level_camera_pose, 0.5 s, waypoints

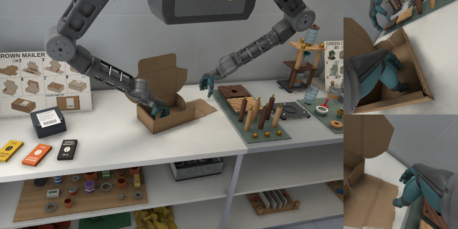R 209 683 1272, -11 99 -1, -40 -4 92, 60, tips 15 9 124, 21 84 125, 4 85 125, -12 85 122. L -23 746 1079, 1 100 0, -72 0 -69, 51, tips 15 -13 124, 21 -79 125, 4 -80 125, -13 -80 122. Base. Camera 762, 3 55 84, 100 -5 0
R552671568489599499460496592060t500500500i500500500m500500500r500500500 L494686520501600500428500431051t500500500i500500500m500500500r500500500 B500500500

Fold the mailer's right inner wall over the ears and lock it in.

R563682576497600506468493595060t499500500r500501500 L493690519500600500428500431036t500494500i500504500
